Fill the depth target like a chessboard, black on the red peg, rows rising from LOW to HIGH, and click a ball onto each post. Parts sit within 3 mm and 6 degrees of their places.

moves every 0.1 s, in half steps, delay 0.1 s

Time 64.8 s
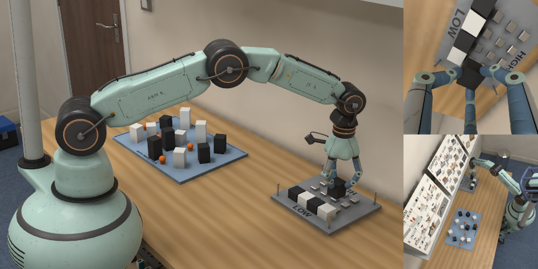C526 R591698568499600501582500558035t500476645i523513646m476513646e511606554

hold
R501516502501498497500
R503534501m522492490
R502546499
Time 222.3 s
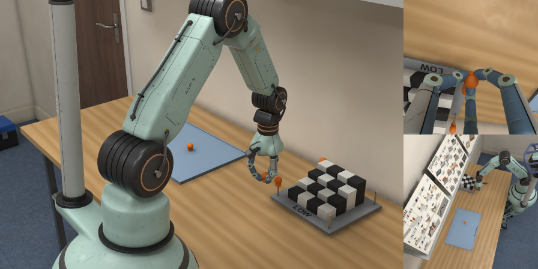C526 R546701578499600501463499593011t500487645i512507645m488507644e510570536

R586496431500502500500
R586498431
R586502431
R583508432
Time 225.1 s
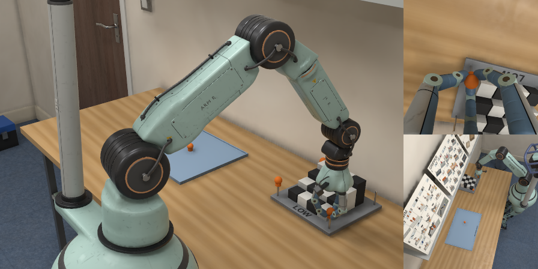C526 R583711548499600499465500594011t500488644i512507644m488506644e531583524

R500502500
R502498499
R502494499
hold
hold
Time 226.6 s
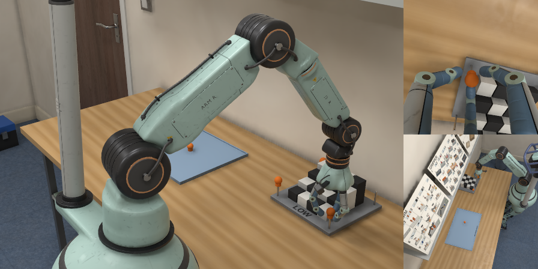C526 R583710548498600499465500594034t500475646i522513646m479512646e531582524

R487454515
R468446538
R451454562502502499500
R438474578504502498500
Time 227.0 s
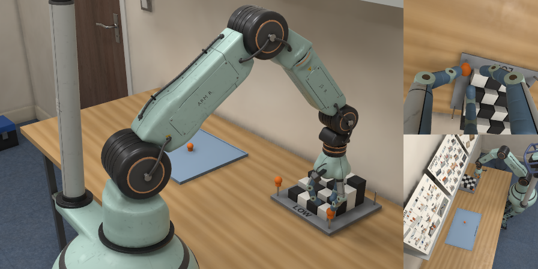C526 R578699554499600500465500594035t500475646i523513647m478513647e523574526

R430494584504502498500
R429502586504504498500
R431506586
R431506586502502499500
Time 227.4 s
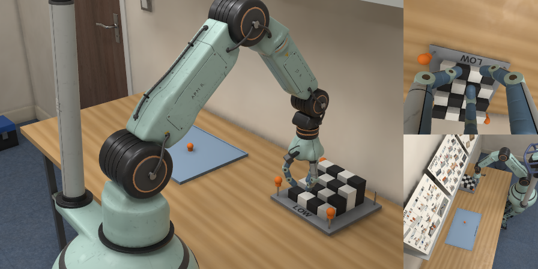C526 R563698573501600502468499595035t500475646i523512647m478513647e515573534

R431508586504502498500
R429508586505502497500
R431506586504504500500
R433506585504504500500
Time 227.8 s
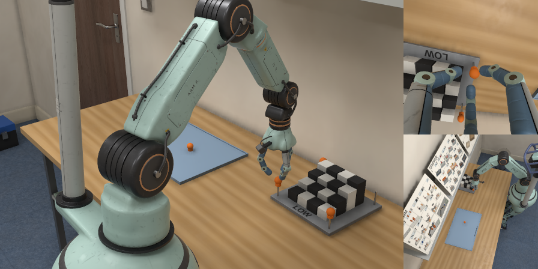C526 R547699592503600504469497595035t500475646i523512647m478513647e507574544

R431508586504502498500
R431508586504502498500
R429506586504502500500
R431506586504502500500
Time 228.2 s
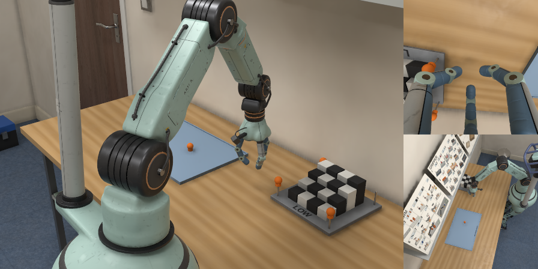C526 R532701611504600506471495596035t500475646i523512647m478513647e499578553

R431506586505502497500
R431508586505502497500
R431508586504502498500
R429506586504504498500
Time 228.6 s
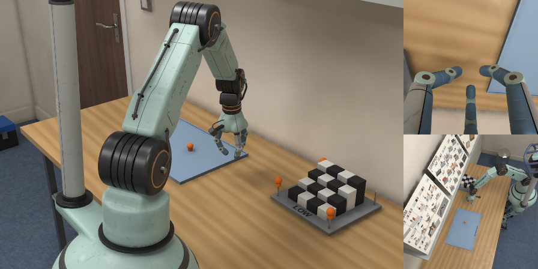C526 R517702630506599509473493596035t500475646i523512647m478513647e491585563

R430506588
R431508586504502500500
R431510586506502499500
R432512587505502497500
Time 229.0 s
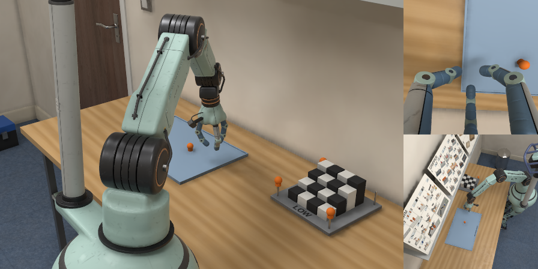C526 R501704649507599510475492597035t500475646i523512647m478513647e482595572

R433514585504502498500
R436516578504502500500
R448516566504502500500
R466512544
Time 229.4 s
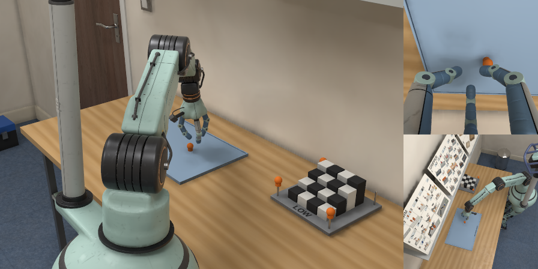C526 R486707667508599512477490597035t500475646i523512647m478513647e474612580

R480508523
R493504508
hold
hold
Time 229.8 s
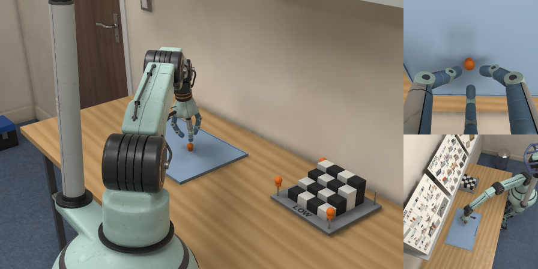C526 R483708671508599513477489597035t500475646i523512647m478513647e472617581

hold
R503514501
R504528500
R504540498
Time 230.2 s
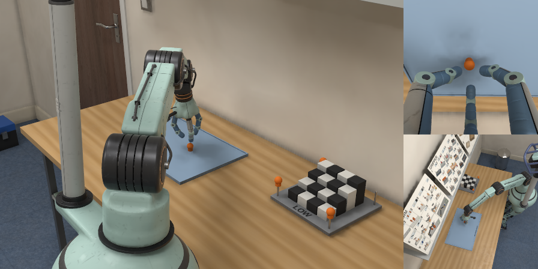C526 R483711671508599513477489597035t500475646i523512647m478513647e472619582

R502544499
R500538500
R498524501
R500512500
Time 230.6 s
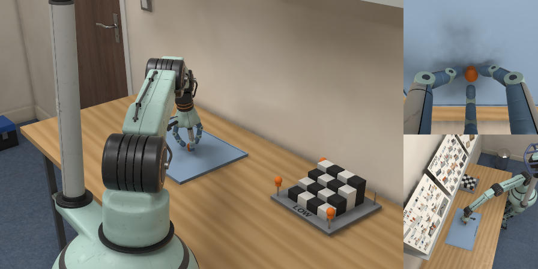C526 R484719671508599513477489597035t500475646i523512647m478513647e473625582

R500504500
hold
hold
Rt500505501i494497500m505497500
Rt500511501i489494500m511494500
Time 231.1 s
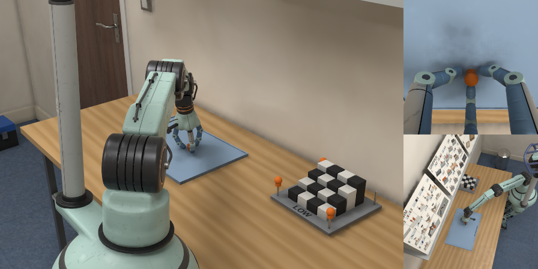C526 R484720671508599513477489597035t500475646i522512647m478513647e473625582

Rt500507500i494497500m506497500
Rt500510496i487493494m512493494
Rt500518490i476487485m523486485
Rt500524486i470483477m530483478
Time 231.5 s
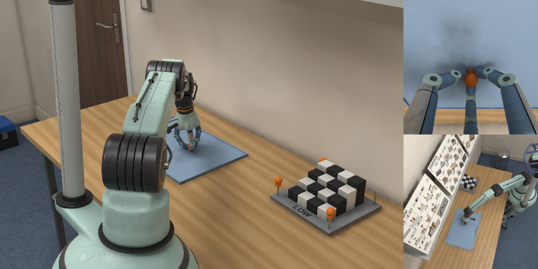C526 R484720671508599513477489597015t500484646i513508646m487508645e473625582

R500496500t500527482i467481472m532481473
R500478500t500529481i466480470m533481472
R504456498
R518434487500504500500
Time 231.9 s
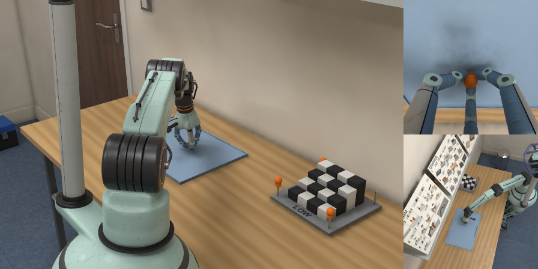C526 R484716671508599513477489597011t500486645i512507645m489507644e473621582

R539422474500506500500
R560428459498510501500
R578448446497512504500
R586466440497512504500
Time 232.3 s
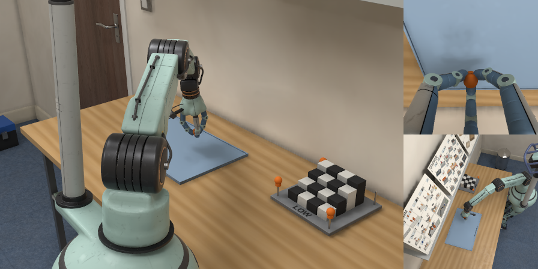C526 R494702664508599513483489598011t500486645i512507645m489507644e479603576

R590478438497512504500
R590488438496512502500
R593492436498514501500
R591496437498514501500
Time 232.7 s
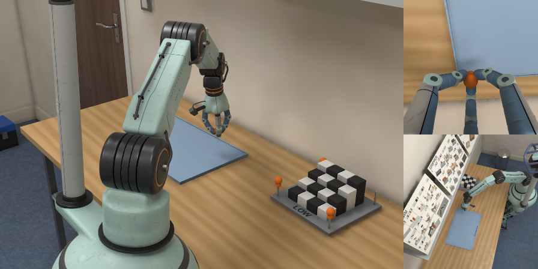C526 R514697650507599511492490599011t500486645i512507645m489507644e490593568

R591496437496512502500
R591496437497512504500
R591496437499514503500
R590496438498514501500
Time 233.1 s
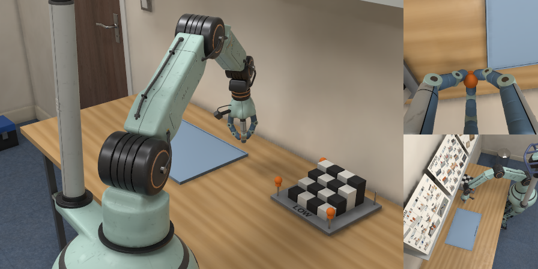C526 R534696636506599509502490600011t500486645i512507645m489507644e501589561

R590496438498512501500
R591496437496512502500
R593496436496514502500i467479469m532480472
R591498437498514501500
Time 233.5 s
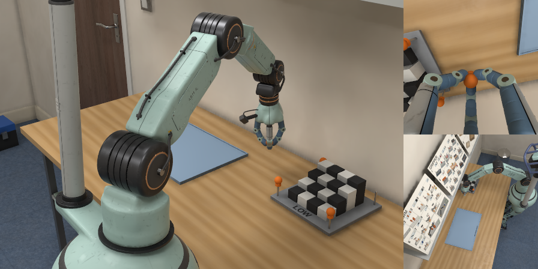C526 R554695622505600507512492599011t500486645i512507645m489507644e511589555

R591498437498512501500
R591496437498512501500
R591496440498512501500
R593496436498514501500
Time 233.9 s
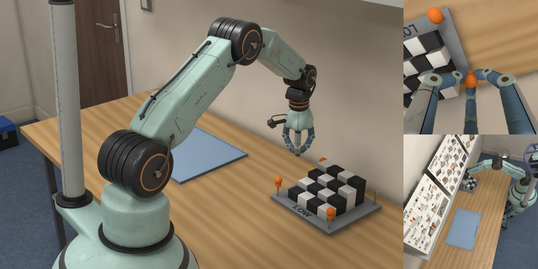C526 R574695609505600506522493597011t500486645i512507645m489507644e521591548

R593496436498514501500
R592496439497512499500
R592498439497512499500
R591502437498514501500
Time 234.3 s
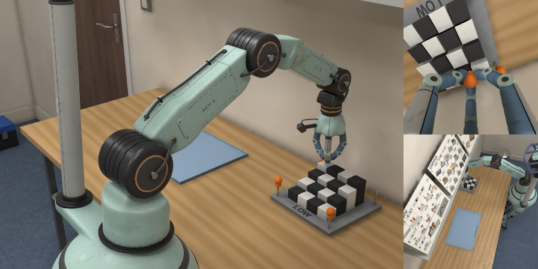C526 R595694595504600504531495595011t500486645i512506645m489507644e531598542

R591506437498514501500
R589512440498512501500
R581514447497510499500t500528481i467479470m531480473
R557512461499504498500
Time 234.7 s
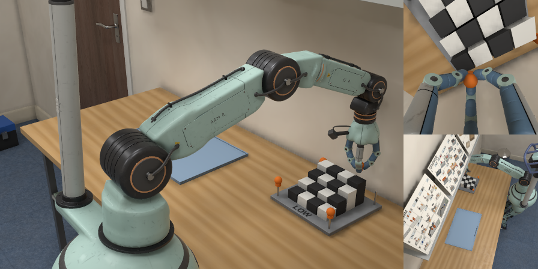C526 R614696581503600502540497591011t500486645i512506645m489507644e541614536

R537510475
R517506489
R505502497
hold
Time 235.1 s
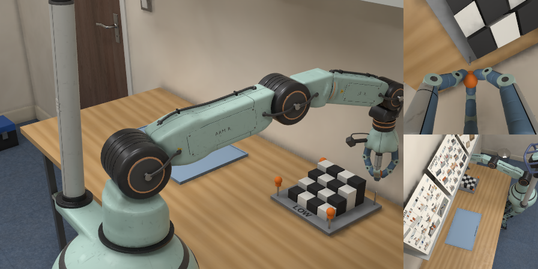C526 R621697576504600502541496591011t500486645i512506645m489507644e543620534

hold
R500520500
R502538499
R503546501
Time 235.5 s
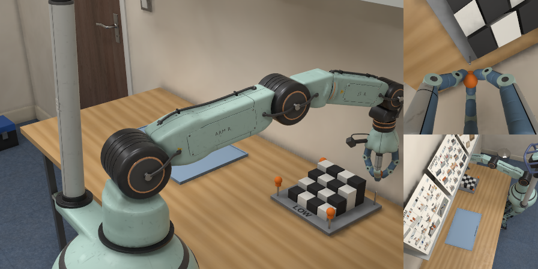C526 R621700576504600502541496591011t500486645i512506645m489507644e544623534

R501544502
R500534500
R500522500
R500510500
